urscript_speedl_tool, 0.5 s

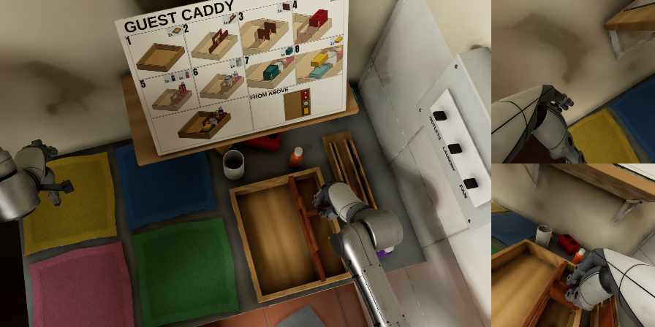R 200 1131 287, -22 98 -1, -27 -5 96, 0, tips 17 41 134, 26 57 136, 7 58 135, -11 58 131. L -429 983 324, 0 100 0, 32 0 -95, 104, tips 9 10 133, 25 -112 135, 6 -113 135, -11 -113 131. Base. Camera 2083, 1 94 34, 100 -1 0

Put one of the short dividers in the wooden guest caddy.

speedl(in_tool([-0.009, -0.002, 0.040, 0.00, 0.00, 0.00]), a=5) # right
rq_move(255) # right
set_thumb([0.000, 0.000, 0.000]) # right
set_index([0.000, 0.000, 0.000]) # right
set_middle([0.000, 0.000, 0.000]) # right
set_ring([0.000, 0.000, 0.000]) # right
speedl(in_tool([0.000, 0.000, 0.000, 0.00, 0.00, 0.00]), a=5) # left
rq_move(0) # left
set_thumb([0.000, 0.000, 0.000]) # left
set_index([0.000, 0.000, 0.000]) # left
set_middle([0.000, 0.000, 0.000]) # left
set_ring([0.000, 0.000, 0.000]) # left
set_base([0.000, 0.000, 0.000])
